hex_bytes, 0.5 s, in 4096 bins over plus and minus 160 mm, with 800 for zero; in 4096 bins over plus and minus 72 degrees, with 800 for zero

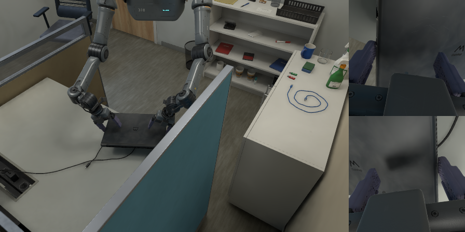R -359 1092 991, 41 91 -3, -91 41 6, 94. L -96 1092 973, -40 92 4, -91 -40 4, 94. Base. Camera 1953, -1 71 70, 100 1 0

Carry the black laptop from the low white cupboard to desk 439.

800800800800800800000800800800800800800000B4B181658
